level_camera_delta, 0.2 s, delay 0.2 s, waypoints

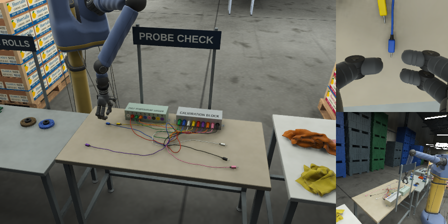R -414 1057 1613, -4 100 1, -33 0 -94, 24, tips 0 -24 158, 15 22 160, -15 23 160. Base. Camera 1123, 0 54 84, 100 0 0

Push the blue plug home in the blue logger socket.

R516504496500500501501t500500500i500500500m500501500 B500500500
